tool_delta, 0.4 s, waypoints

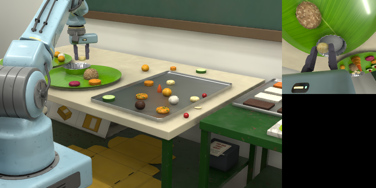R -247 356 1521, 0 100 0, -95 0 -32, 31. Camera 435, 0 32 95, 100 0 0

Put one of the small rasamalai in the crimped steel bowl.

R477512543500499501499
